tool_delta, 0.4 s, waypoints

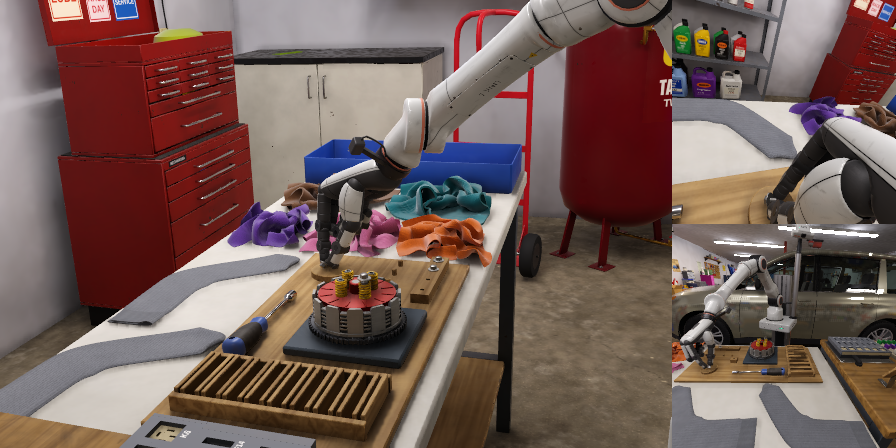R -29 458 1255, -27 95 -17, -57 -2 82, 0, tips 21 54 177, 23 78 179, 9 62 104, -14 57 92, -30 55 83. Base. Camera 506, -1 30 95, 100 4 0

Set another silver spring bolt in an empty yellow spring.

R502499500501478498500t500501500i500499500m500500500r500500499l501500499 B500500500
